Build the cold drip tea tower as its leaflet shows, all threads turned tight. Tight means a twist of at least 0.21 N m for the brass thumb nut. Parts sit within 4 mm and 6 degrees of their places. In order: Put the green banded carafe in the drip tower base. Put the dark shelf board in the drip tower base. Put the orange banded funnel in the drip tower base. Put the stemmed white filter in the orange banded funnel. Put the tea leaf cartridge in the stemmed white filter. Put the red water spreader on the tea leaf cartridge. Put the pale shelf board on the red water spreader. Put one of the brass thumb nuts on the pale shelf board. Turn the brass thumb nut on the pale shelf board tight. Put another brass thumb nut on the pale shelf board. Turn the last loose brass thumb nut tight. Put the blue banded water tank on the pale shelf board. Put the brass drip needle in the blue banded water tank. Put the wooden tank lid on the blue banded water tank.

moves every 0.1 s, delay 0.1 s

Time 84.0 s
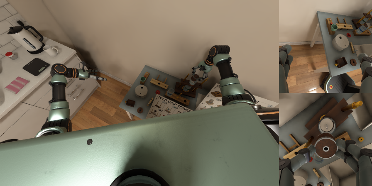C564 R611653361500600500554500416037t500473645i512527647m488526647e605599281 L422643356565567537569469435126t500575645i512426647m488426647e402614257

R517503506
R514503505
R508501503
hold
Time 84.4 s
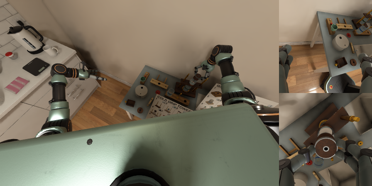C564 R617655364500600500554500416037t500473645i512527647m488526647e604597284 L422643356565567537569469435126t500575645i512426647m488426647e402614257

hold
hold
hold
hold
R500499498
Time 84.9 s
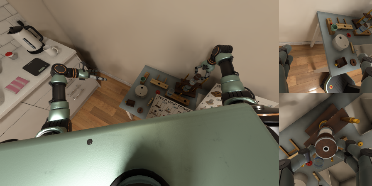C564 R617655364500600500554500416037t500473645i512527647m488526647e604597285 L422643356565567537569469435126t500575645i512426647m488426647e402614257

R500500497
R500501497
R500502498
R500504498
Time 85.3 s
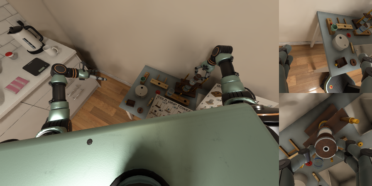C564 R617656364500600500554500416037t500473645i512527647m488526647e605598285 L422643356565567537569469435126t500575645i512426647m488426647e402614257

R500504499
R500504499
R499504499
R499505498
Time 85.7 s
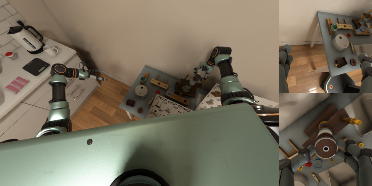C564 R618658364500600500554500416037t500473645i512527647m488526647e604598285 L422643356565567537569469435126t500575645i512426647m488426647e402614257

R499505498
R499504498
R499504499
R500504499t500511498i500489497m500490497
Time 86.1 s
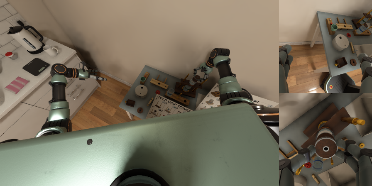C564 R617660364500600500554500416037t500473645i512527647m488526647e603599285 L422643356565567537569469435126t500575645i512426647m488426647e402614257

R500504499
R500504499
R499504499
R499504498
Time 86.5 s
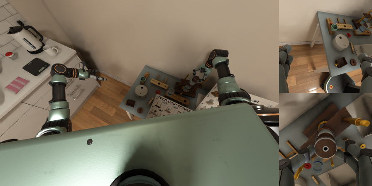C564 R618662364500600500554500416037t500472646i512526646m488525646e602599285 L422643356565567537569469435126t500575645i512426647m488426647e402614257

R500504498
R500504498
R499504499
R499504499500499500500t500513496i500491497
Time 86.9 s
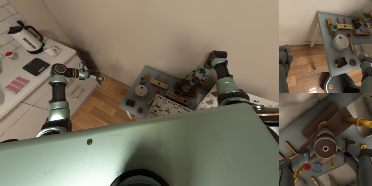C564 R618665364500600500554500416037t500472646i512526646m488525646e602600285 L422643356565567537569469435126t500575645i512426647m488426647e402614257

R499504499
R499504499
R500504499
R500504499
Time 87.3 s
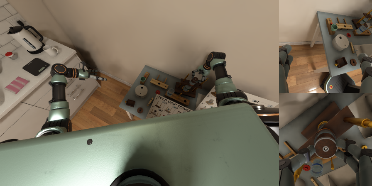C564 R617667364500600500555500416037t500472646i512527646m488525646e600600286 L422643356565567537569469435126t500575645i512426647m488426647e402614257

R500504498
R500504498
R500504498
R499504499
